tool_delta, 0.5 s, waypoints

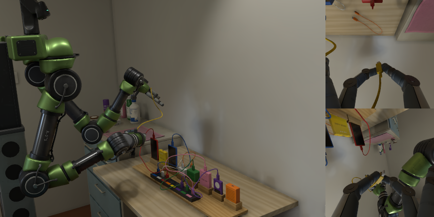R -155 482 1581, -9 10 99, -99 -11 -8, 47, tips 0 -8 146, 12 102 130, -12 11 146. L -59 373 1844, 57 69 43, -50 -12 86, 51, tips 0 12 144, 12 -103 128, -12 -9 143. Base. Camera 748, -1 23 97, 100 5 0

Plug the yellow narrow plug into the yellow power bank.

R551488522498521483485t500505498i500501498m500492497 L611400575516526535485t500478488i500500500m500524486
